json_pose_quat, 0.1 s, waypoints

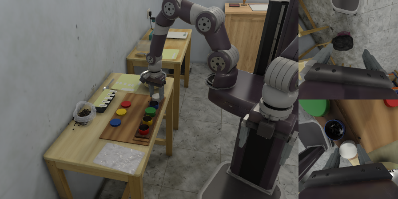R 80 -522 52, 0 4 -100, 6 -100 -4, 52. L 403 90 280, 0 0 -100, 0 100 0, 94. Base. Camera 934 162 755, -63 -55 -55, -63 77 -4
{"right": {"position": [0.080, -0.522, 0.052], "rotation": [0.022, -0.999, -0.028, 0.001], "gripper": 0.052}, "left": {"position": [0.403, 0.090, 0.280], "rotation": [0.001, 0.000, -1.000, -0.001], "gripper": 0.094}, "base": [0.000, 0.000, 0.000]}

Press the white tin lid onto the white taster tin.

{"right": {"position": [0.080, -0.522, 0.050], "rotation": [0.006, -1.000, -0.027, 0.000], "gripper": 0.042}, "left": {"rotation": [0.001, 0.000, -1.000, 0.000]}}
